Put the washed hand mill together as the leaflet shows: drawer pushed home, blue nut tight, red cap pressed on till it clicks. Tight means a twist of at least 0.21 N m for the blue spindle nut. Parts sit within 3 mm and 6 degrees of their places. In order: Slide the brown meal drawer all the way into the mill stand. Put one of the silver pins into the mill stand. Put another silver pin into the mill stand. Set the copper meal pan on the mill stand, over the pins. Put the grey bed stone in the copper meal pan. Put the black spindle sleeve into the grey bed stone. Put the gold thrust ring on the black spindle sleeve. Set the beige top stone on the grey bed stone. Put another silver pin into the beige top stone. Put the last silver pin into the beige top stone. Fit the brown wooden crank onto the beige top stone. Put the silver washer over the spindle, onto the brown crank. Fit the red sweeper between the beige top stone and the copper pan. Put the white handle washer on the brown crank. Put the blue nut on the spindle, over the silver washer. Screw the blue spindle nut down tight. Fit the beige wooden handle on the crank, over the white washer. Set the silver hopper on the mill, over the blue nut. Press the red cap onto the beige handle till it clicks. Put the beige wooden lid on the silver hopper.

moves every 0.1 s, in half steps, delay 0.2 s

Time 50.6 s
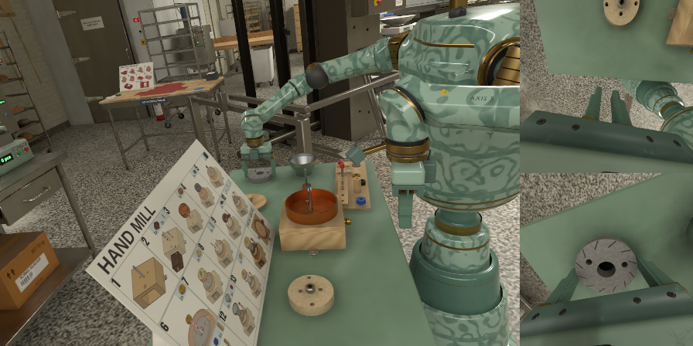C525 R476648563500600500598500481100e541564580 L552598388500600500528500596018e609542342

hold
R502478498
R505456490500494500500
R511440467500482502500
R522440444500470500500
R528448430500462500500
R528454426498460500500
R530460428498460498500
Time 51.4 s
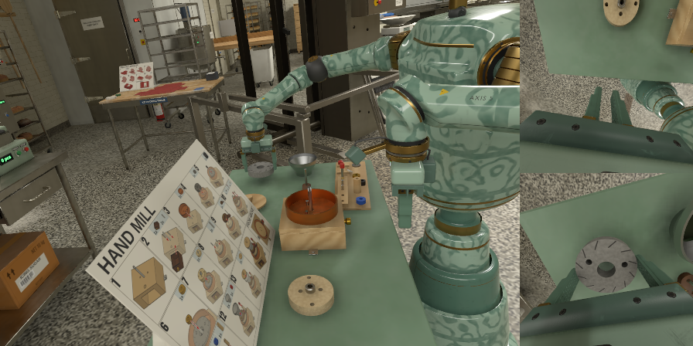C525 R479638557499600500600501493100e542557583 L552598388500600500528500596018e609542342

R530458428500460498500
R530460426500460500500
R530458424500460500500e485472481
R530460426500460500500e486472479
R530460428500460500500e486474477
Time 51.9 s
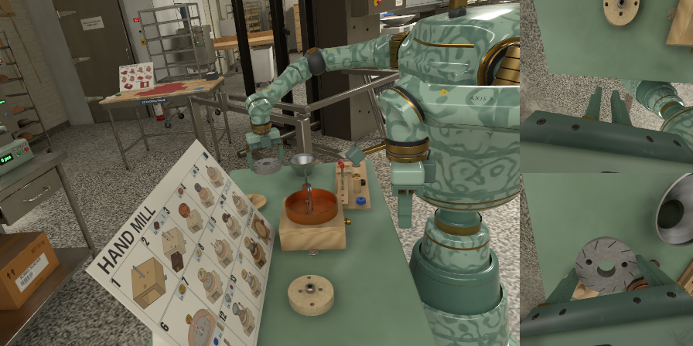C525 R487627536499600500595501532100e540549581 L552598388500600500528500596018e609542342

R528458428498460500500e482474469
R530458428498460498500
R530458428500460500500
R530462428500460500500
R528460428500460500500
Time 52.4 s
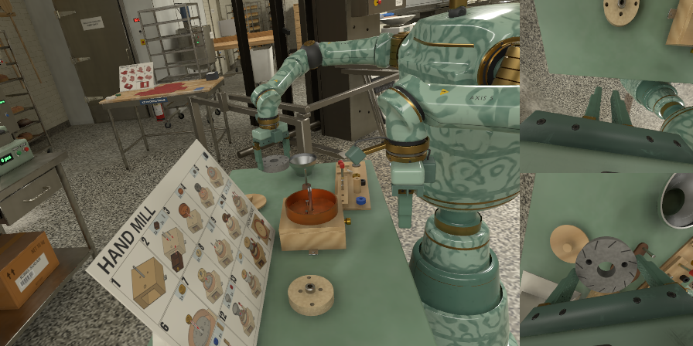C525 R494618520499600500579501561100e536544576 L552598388500600500528500596018e609541342

R530460428500460500500
R530458428500460500500
R530460428500460500500
R528460428500460500500
R530460428498460500500
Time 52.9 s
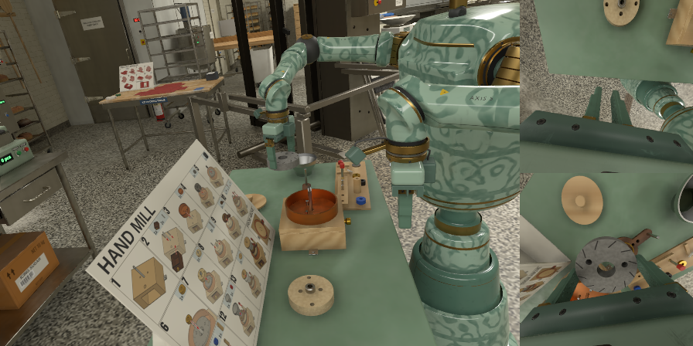C525 R501608501499600500552500586100e532537565 L552598388500600500528500596018e609542342

R530458428498462500500
R530460428500460500500
R528460428500460500500
R528464428500460500500
R530482428500460500500
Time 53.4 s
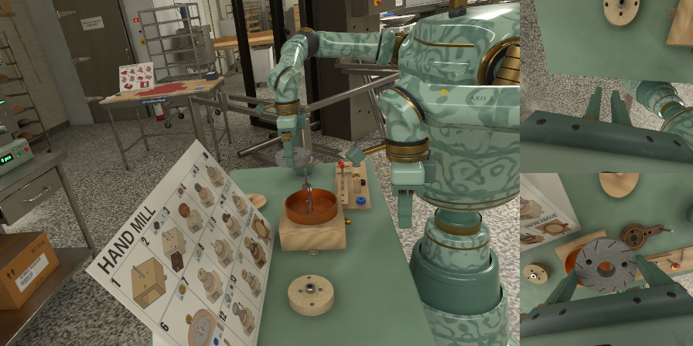C525 R509599482499600500517500598100e530531550 L552598388500600500528500596018e609542342

R529508434500464500500
R522552452498474500500
R512588473498484500500
R505602490
R502594498
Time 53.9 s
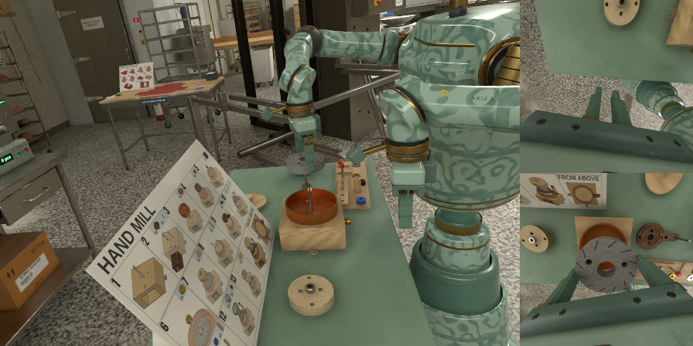C525 R516599465500600500485500599100e530531535 L552598388500600500528500596018e609542342

R502570502500500502500
R502546504
R500522502
R502508502
hold
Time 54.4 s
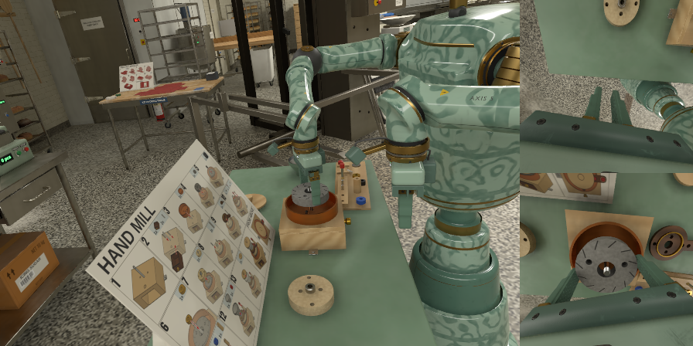C525 R516621463499600500482500598100e528544532 L552598388500600500528500596018e609542342

hold
hold
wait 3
R500506500
R500516500
R500518500500498500500
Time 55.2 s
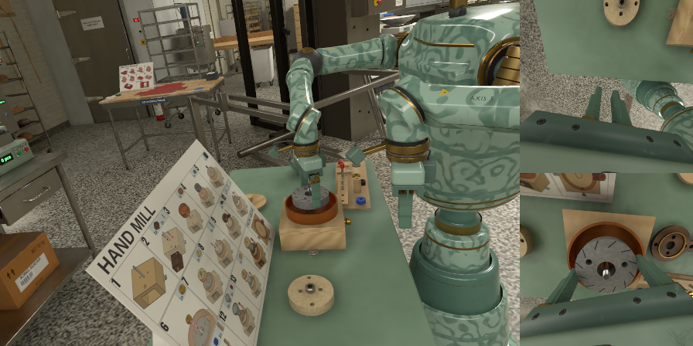C525 R516622463499600500482500598100e528545532 L552598388500600500528500596018e609542342

R500512502
R500512502
R502512500
R502514500
R502512500
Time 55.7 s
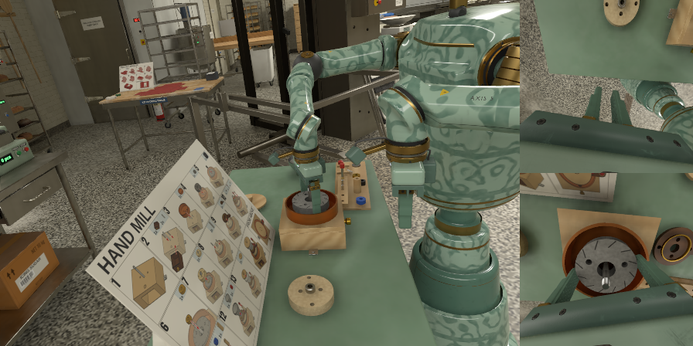C525 R516627463500600500481500598100e528548531 L552598388500600500528500596018e609542342

R500508500
hold
hold
hold
R502500500500500500510
R502500500500500500507
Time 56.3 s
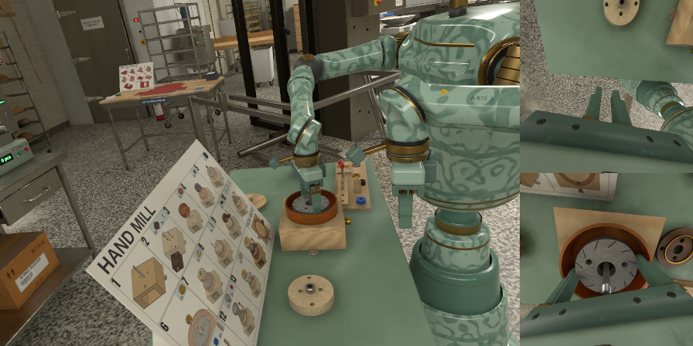C525 R516629463499600500481500598100e528549530 L552598388500600500528500596018e609542342

hold
hold
hold
hold
R500478502
R500452502
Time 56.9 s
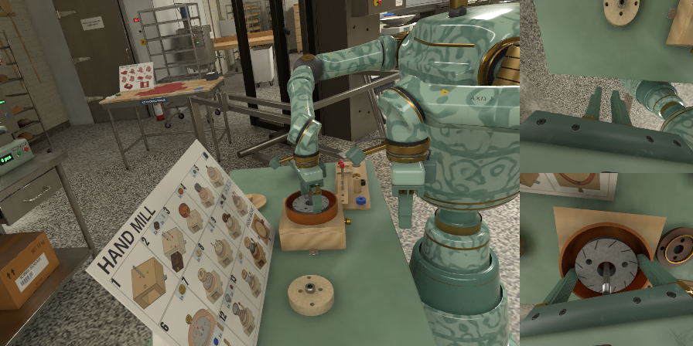C525 R516630463499600500481500598107e528549530 L552599388500600500528500596018e609542342

R500420502
R502402506500502500460
R508400529500510500460e503440542
R516416555500518500460e503454564
R522456584500524500470
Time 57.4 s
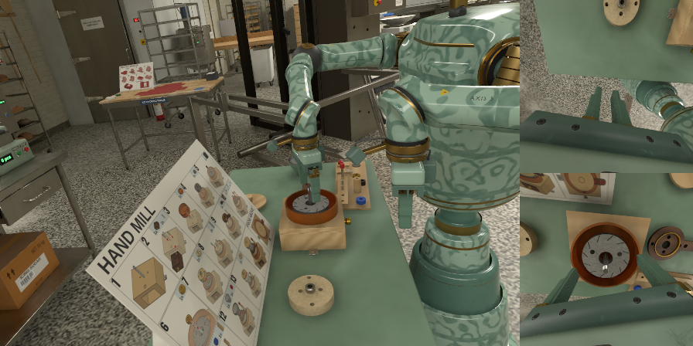C525 R516615464499600500482500598090e528540533 L552598388500600500528500596018e609542342

R526498602500528498500
R528524608500532498500
R530534609502534498500
R530538609502532498500
R530538609500532498500
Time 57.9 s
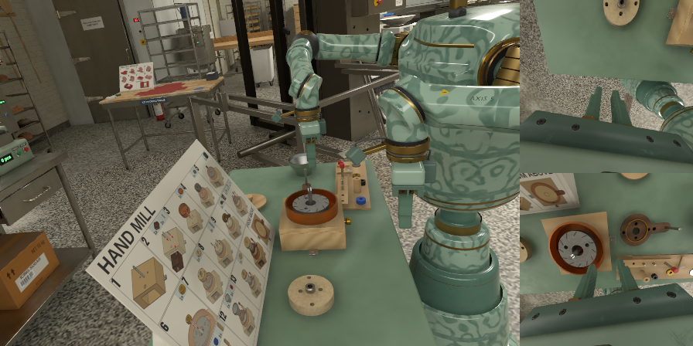C525 R521606485499600499503501600036e530534555 L552598388500600500528500596018e609542342

R530538609500532498500
R530538609500532498500
R530536609502532498500
R528536606502532498500
R526534598502530500500
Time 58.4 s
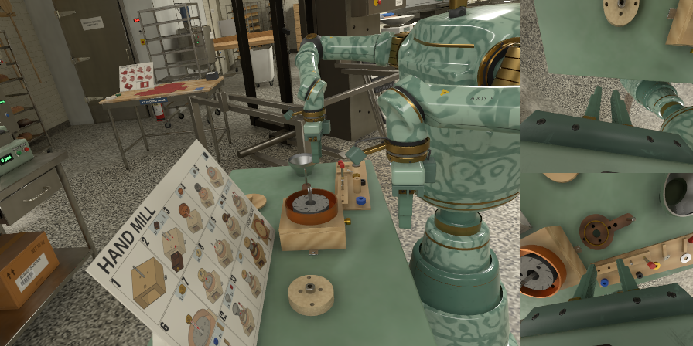C525 R528616513499600499531501595036e540540582 L552598388500600500528500596018e609542342

R523530588500526500500
R519522568500520500500
R513514545502512498500
R506508521502506500500
R502502506
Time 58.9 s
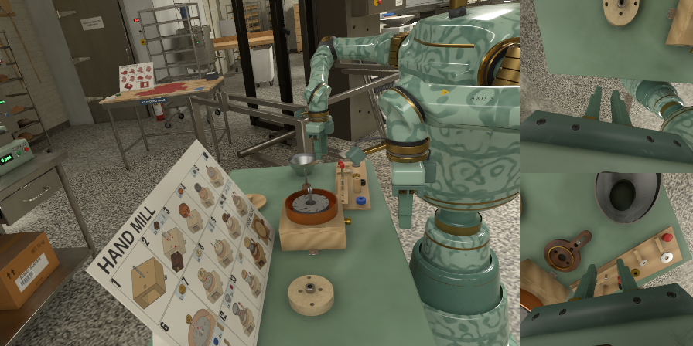C525 R534624537499600499554502584036e558545602 L552598388500600500528500596018e609542342

hold
hold
B499502499
B495508496
B490516491
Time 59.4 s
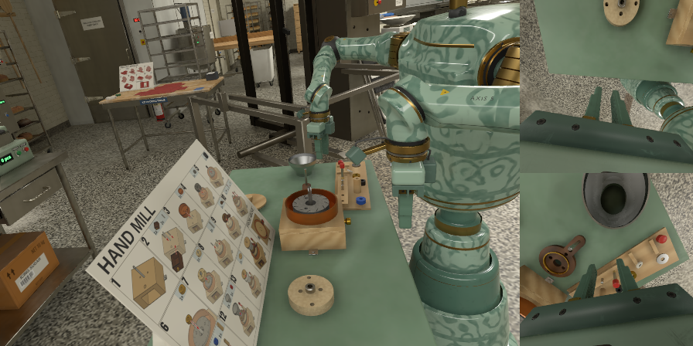C525 R535625539499600500556501583036e560546603 L552598388500600500528500596018e609542342

B484523486
B480529483
B477534480
B476536479
B477536479
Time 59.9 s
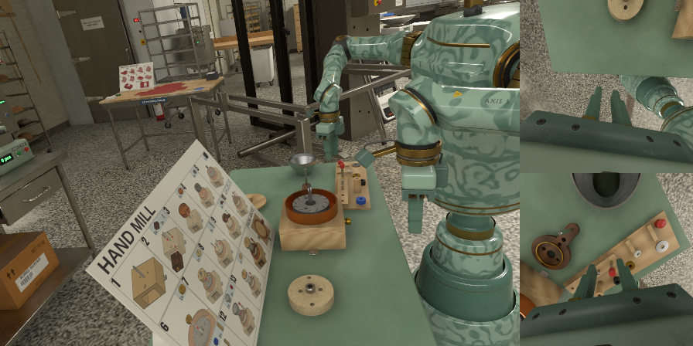C525 R546625533499600500560501580036e576546595 L557598381500600500532500595018e612542332

B478533481
B481528483
B486521487
B491513492
hold
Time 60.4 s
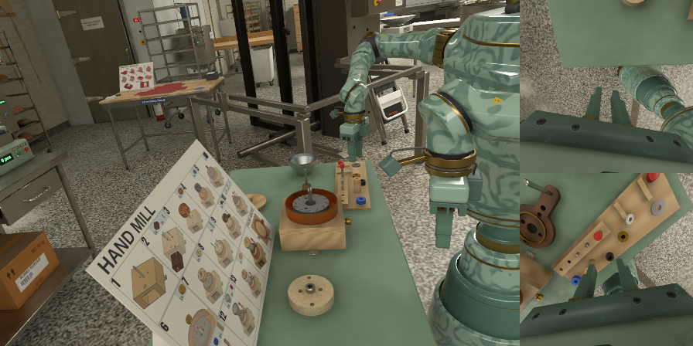C525 R561625524499600500565501576036e593546585 L562599371500600500538500593018e614542320

hold
hold
hold
hold
R502522500
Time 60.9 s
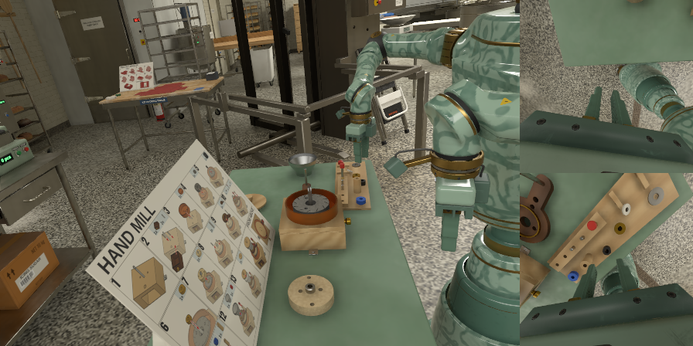C525 R564625522499600500566501575036e597546582 L563598369500600500539500592018e614542317

R502544502
R502556502
R502552502500500500500
R502538500
R502518500
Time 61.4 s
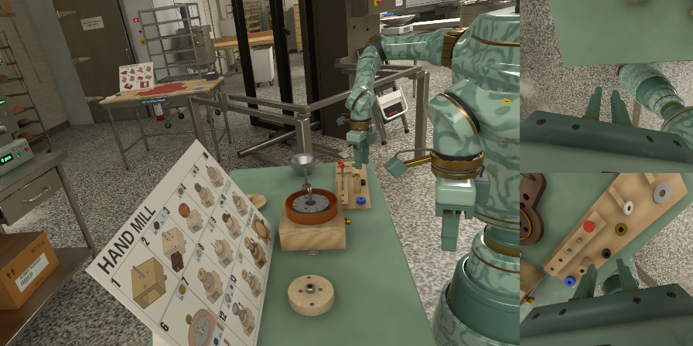C525 R565633522499600500566501575036e596549581 L563598369500600500539500592018e614542317

R500506500
hold
hold
hold
R500518500
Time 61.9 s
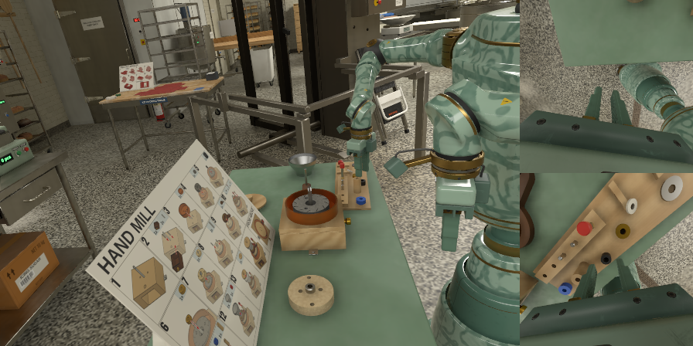C525 R565638522499600500566501575036e594551580 L563598369500600500539500592018e614542317

R500536502
R500538502
R500528500
R500516500
hold
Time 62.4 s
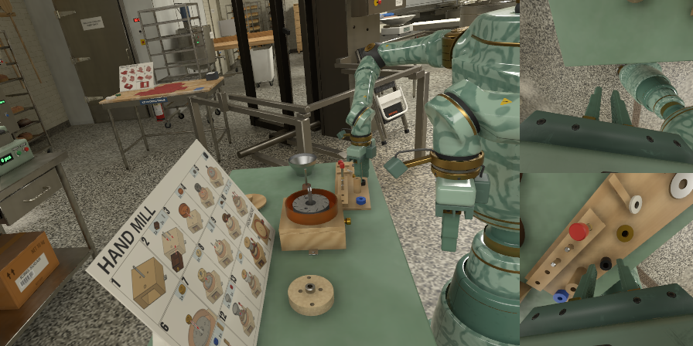C525 R564645522499600500566501575036e593554579 L563598369500600500539500592018e614542317

hold
R500498500500500500474
hold
hold
hold
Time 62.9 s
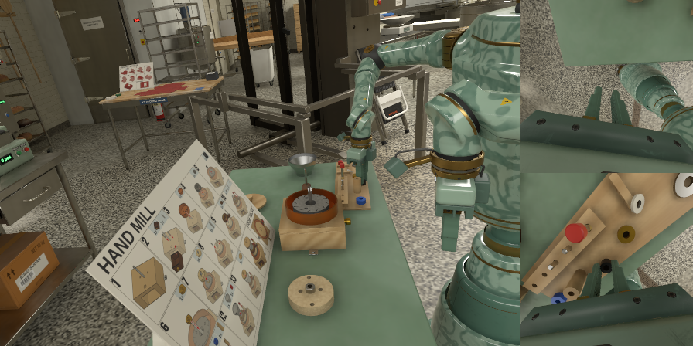C525 R564646522499600500566500575020e593555579 L563598369500600500539500592018e614542317

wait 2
R500476498
R496452494
R487424483500504500500
R475412469500506500500
R458416450500508500500
R443430432502510498500
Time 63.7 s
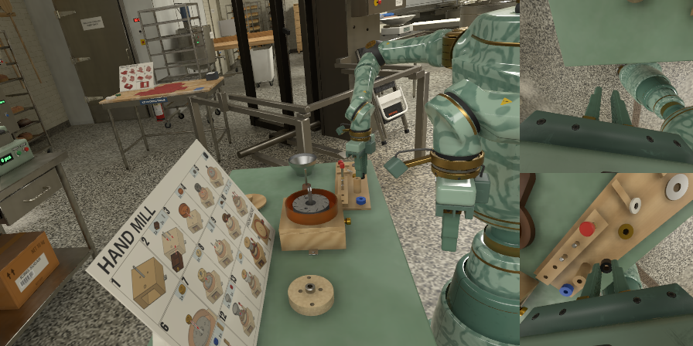C525 R563637521499600500566501575020e593551580 L563598369500600500539500592018e614542317

R435446421502514498500e421472433
R430460415500514500500e425478427
R428464413498514502500
R430464413498516502500
R430464413500516500500
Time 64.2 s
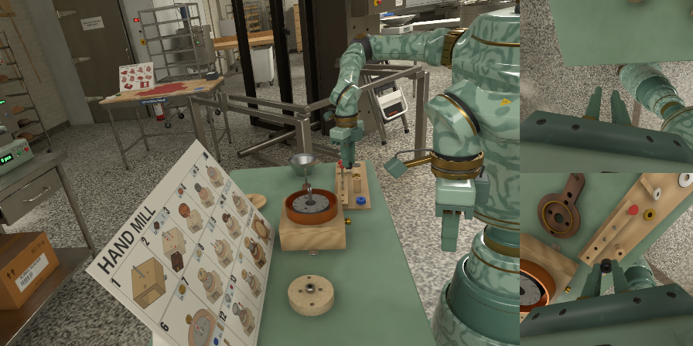C525 R549620503500600501574500568020e577543566 L563599369500600500539500592018e614542317

R428466413500514500500
R428466415498514502500
R428466415498514502500
R432466419500514502500
R437470427500512502500
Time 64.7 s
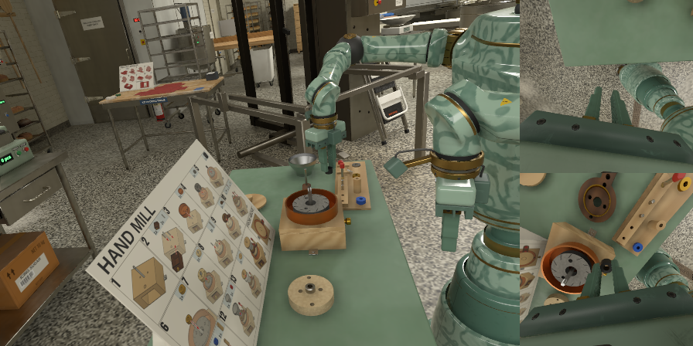C525 R530611481501600500582499557020e563540543 L563599369500600500539500592018e614542317

R454486446500510504500
R471502467
R485510487
R494508498
R500504502500502500500
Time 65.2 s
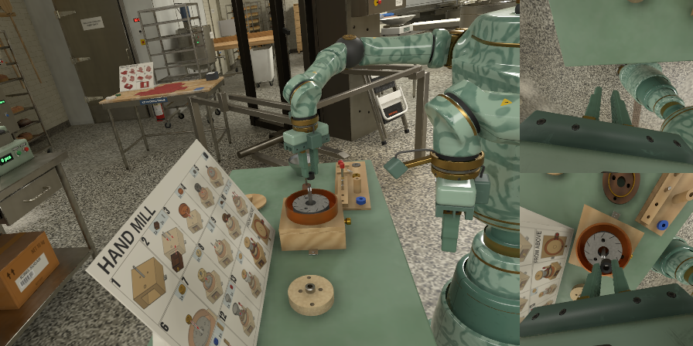C525 R517606464500600500587500549020e558540523 L563599369500600500539500592018e614542317

hold
hold
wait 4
R502500502
hold
hold
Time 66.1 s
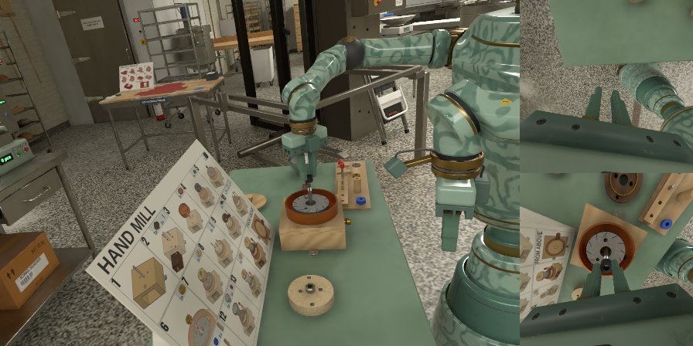C525 R516607464500600500588500548020e558540522 L563598369500600500539500592018e614542317

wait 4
R500510500498500502500
R500520498496500502500
R500520498
R500514498
R500514500
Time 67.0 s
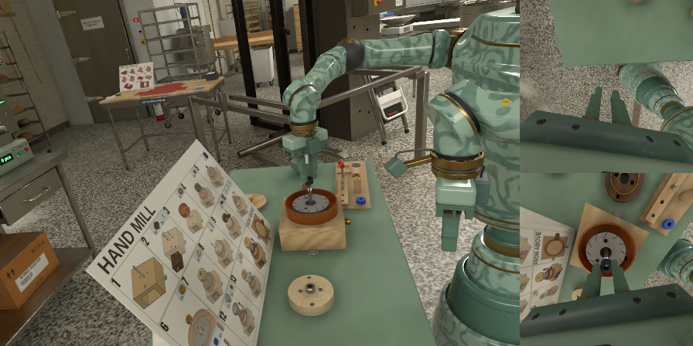C525 R516609464499600499588501548020e558542523 L563598369500600500539500592018e614542317

R500514500
hold
hold
hold
R502514500
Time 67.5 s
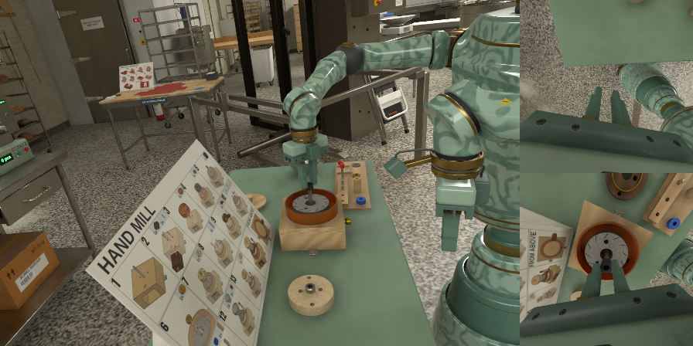C525 R516613463499600499588501548020e557544523 L563598369500600500539500592018e614542317

R502532500
R502548502
R500552500
R500544500
R502528500
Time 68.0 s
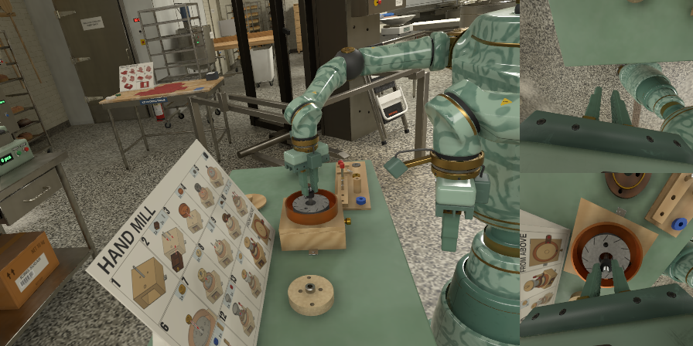C525 R516620463499600499588501548020e557548522 L563598369500600500539500592018e614542317

R502512500
hold
hold
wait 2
R502500500500500500514
hold
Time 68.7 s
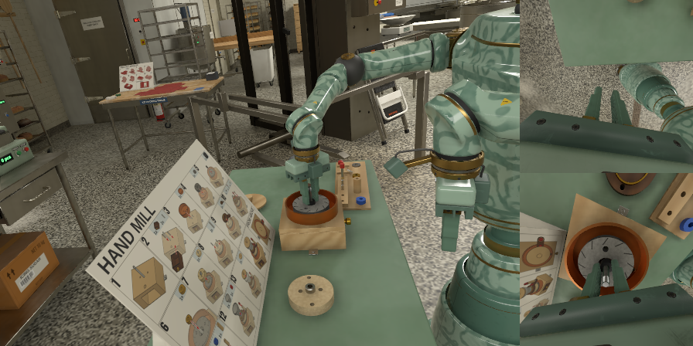C525 R516625463499600499588501548020e557552521 L563598369500600500539500592018e614542317

hold
hold
hold
hold
R500476500
R500450500
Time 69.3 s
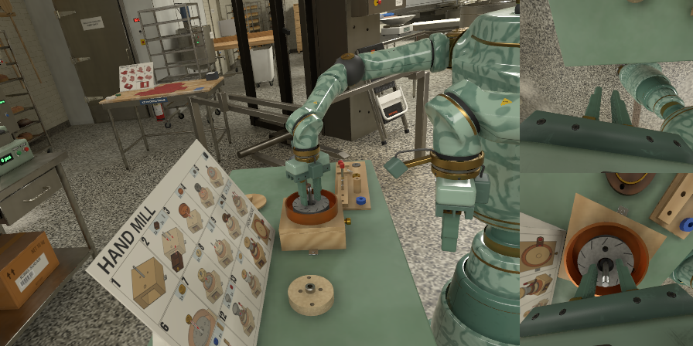C525 R516625463499600499588501548034e557552521 L563598369500600500539500592018e614542317

R500418502
R502398504500498500507
R511392520500496500500
R526408539500492498500
R541456564500484498500
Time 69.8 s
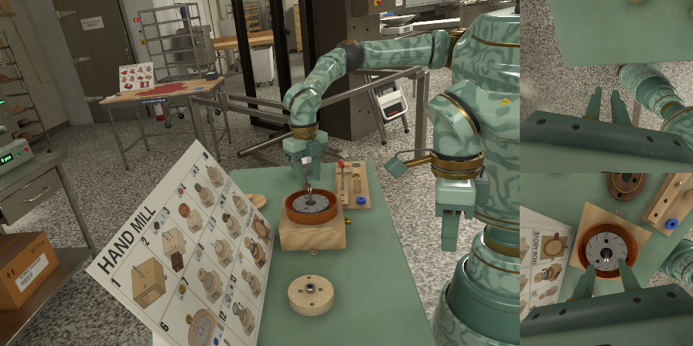C525 R516608464499600498587502549041e558542523 L563598369500600500539500592018e614542317

R554506584502480498500
R558540592502480498500
R558552590502480498500
R558558588500478500500
R558558590500478500500
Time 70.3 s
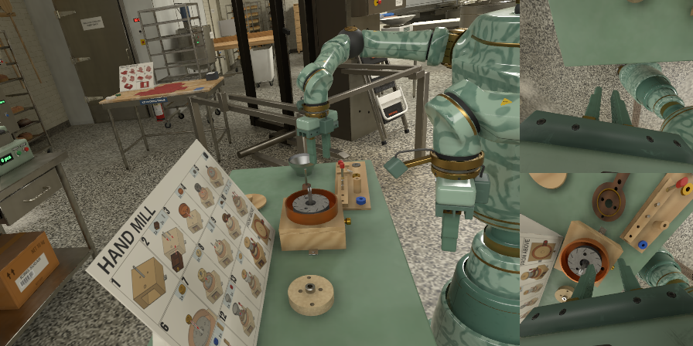C525 R528604483499600499579502561041e563535543 L563598369500600500539500592018e614542317

R558556590500480498500
R556554588502480498500
R556556586502480498500
R556556586502480500500
R558556588502480500500
